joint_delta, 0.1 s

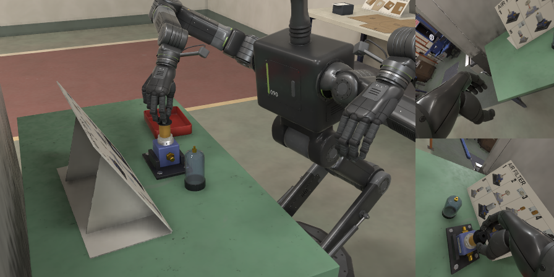R joints 132 38 -108 111 -89 55 -139, 497 -68 157, 0 -1 -100, 82 57 0, 29, tips 15 24 124, 24 68 126, 6 69 125, -10 40 66, -22 39 59. L joints 18 80 44 115 89 -108 19, 350 457 242, 0 0 -100, -100 0 0, 52, tips 15 -13 124, 21 -80 125, 4 -80 125, -12 -81 122, -28 -83 109. Torso joints 184. Base. Camera 1033 918 652, -51 -73 -45, -82 57 0

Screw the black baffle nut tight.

R427529573449614494210493t500504500i500495500m500496500r500500500l500500499 L501502501499501499500501t501500500i500500500m500500500r500501500 T499 B500500500
